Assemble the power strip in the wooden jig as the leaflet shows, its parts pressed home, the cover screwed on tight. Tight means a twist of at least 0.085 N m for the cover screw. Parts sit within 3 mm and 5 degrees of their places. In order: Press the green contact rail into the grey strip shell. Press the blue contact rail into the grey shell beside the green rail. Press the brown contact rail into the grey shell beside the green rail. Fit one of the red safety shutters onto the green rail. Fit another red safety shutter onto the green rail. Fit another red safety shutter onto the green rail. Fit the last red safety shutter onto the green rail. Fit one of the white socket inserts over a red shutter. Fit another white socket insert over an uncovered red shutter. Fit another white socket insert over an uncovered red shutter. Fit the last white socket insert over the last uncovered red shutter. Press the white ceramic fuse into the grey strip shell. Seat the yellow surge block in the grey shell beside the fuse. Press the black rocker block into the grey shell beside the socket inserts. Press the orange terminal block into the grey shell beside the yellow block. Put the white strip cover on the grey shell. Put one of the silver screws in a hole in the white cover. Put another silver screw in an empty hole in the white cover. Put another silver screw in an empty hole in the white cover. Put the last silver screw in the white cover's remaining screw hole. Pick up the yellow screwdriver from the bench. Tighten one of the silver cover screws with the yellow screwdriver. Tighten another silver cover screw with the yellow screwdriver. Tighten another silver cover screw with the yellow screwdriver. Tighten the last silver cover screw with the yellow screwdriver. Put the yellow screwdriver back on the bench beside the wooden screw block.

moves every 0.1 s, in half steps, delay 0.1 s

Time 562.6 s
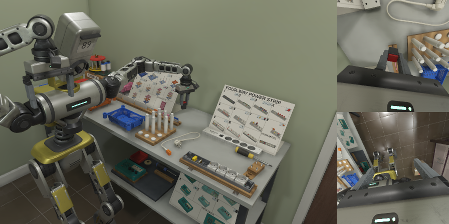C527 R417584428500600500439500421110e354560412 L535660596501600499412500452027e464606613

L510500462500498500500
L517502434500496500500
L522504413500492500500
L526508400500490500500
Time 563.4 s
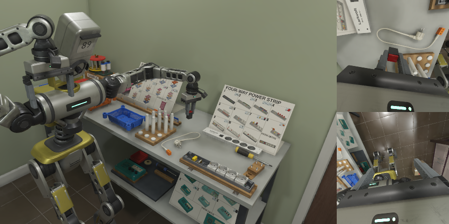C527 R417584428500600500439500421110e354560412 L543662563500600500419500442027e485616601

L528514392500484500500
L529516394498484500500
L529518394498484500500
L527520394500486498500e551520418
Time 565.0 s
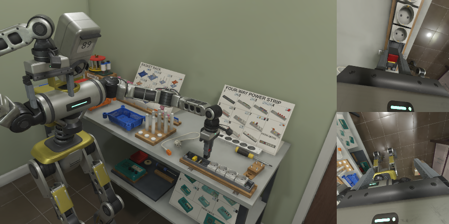C527 R417584428500600500439500421110e354560412 L559677498501600500438500421027e508630549

hold
hold
L497512494494502499500
L496524490488502498500
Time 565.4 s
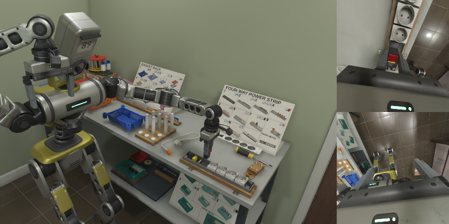C527 R417584428500600500439500421110e354560412 L559678497501600498438499421027e508631550

L496528489486500498500
L494528491488500498500
L497528494
L500526498498500498500
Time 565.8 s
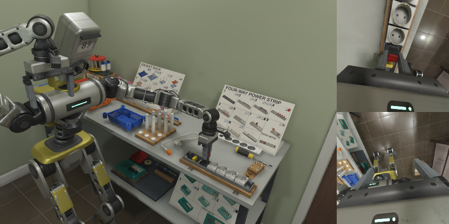C527 R417584428500600500439500421110e354560412 L558684496502599490438493422027e507634553

L500520500
L500512502
L499506508
L498504512
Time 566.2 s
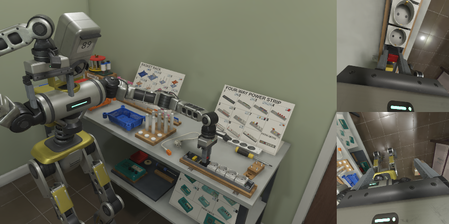C527 R417584428500600500439500421110e354560412 L558687496502599490438494422027e506636554

L497502509502500502500
L499506506509500503500
L500510500515500504500
L501514496519500505500
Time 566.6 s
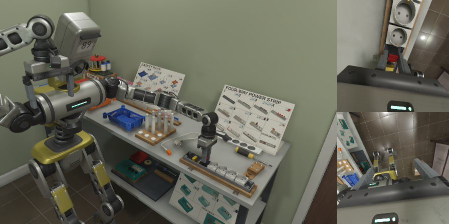C527 R417584428500600500439500421110e354560412 L558688496502600493438496422027e507636551

L501512496515500504500
hold
hold
hold
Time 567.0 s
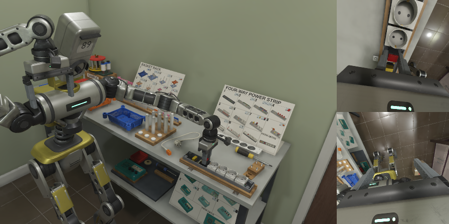C527 R417584428500600500439500421110e354560412 L558689495500600500438500421027e507635547

hold
L500506500
L500510500
L500512500
L500516500
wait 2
L500518500
L500522500
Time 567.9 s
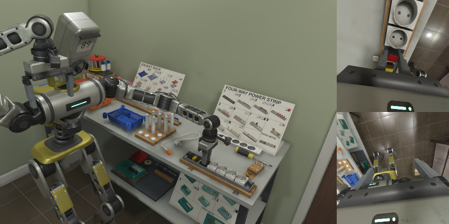C527 R417584428500600500439500421110e354560412 L558689495500600499438500421027e507635547

L500524500
L500526500
hold
hold
L500518500
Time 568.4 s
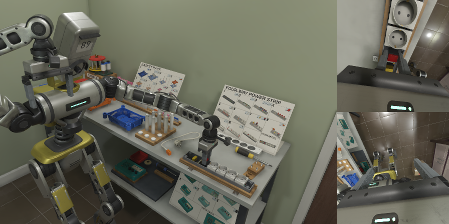C527 R416584428500600500439500421110e354560412 L558689495500600500438500421027e507635546

L500510502500500500510
L500508500500500500509
hold
hold
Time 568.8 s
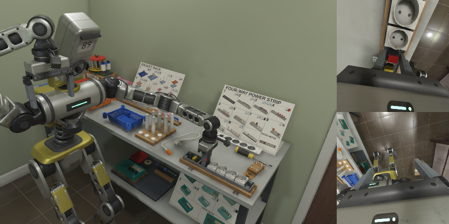C527 R417584428500600500439500421110e354560412 L558690495500600500438500421036e507636547

hold
L500500500
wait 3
L500484500
L498468500e505480505
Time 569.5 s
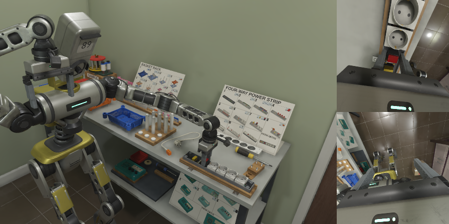C527 R417584428500600500439500421110e354560412 L558690495500600500438500421036e507635547

L496458503500502500500
L487456508500504500494
L461462521500512500500
L433472538500518502500
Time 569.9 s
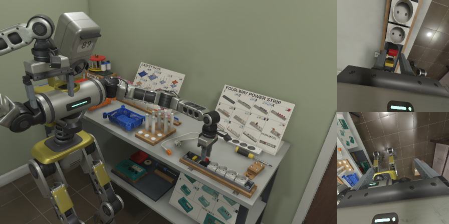C527 R417584428500600500439500421110e354559411 L555681497501600500436500423030e507632553

L413488549500522502500
L403500553500524502500
L400510555500526502500
L402516555500524502500
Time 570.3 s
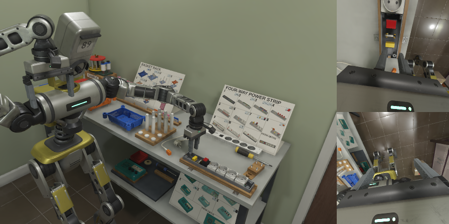C527 R417584428500600501439500421110e354559411 L537679508501600500424500435030e502632574

L409518550500520502500
L418520544500516502500
L437518533500510502500
L459514523500506502500
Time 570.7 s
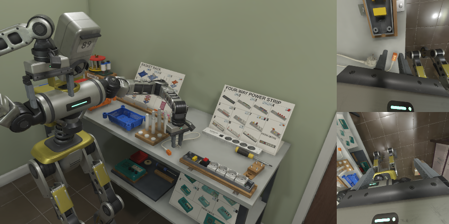C527 R417584428500600500439500421110e354559411 L518683518501600500416501446030e495628588

L480508512
hold
hold
hold
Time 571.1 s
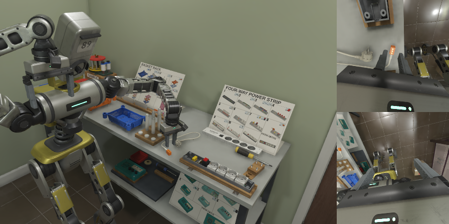C527 R417584428500600500439500421110e354559411 L514684520500600500415500448030e494628590

hold
L502514500
L502530498500498500500
L502546498
L502552498500498500500
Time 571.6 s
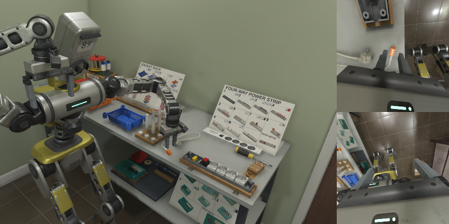C527 R417584428500600500439500421110e354559411 L515688520500600500415500447030e494629589

L500542500
L500530500
L500514500e502496500
L500504500
